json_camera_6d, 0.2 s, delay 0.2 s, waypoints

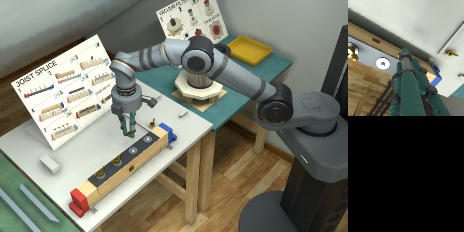R -160 57 1375, -2 72 70, -53 -60 60, 20. Base. Camera 1107, -1 -73 -69
{"arm": {"position": [-0.160, 0.057, 1.375], "rotation": [-0.849, 0.355, -0.392, -0.528, -0.601, 0.600], "gripper": 0.020}, "base": [0.000, 0.000, 0.000]}

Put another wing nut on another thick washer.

{"arm": {"position": [-0.157, 0.082, 1.319], "rotation": [-0.849, 0.362, -0.385, -0.528, -0.584, 0.617], "gripper": 0.010}, "base": [0.000, 0.000, 0.000]}
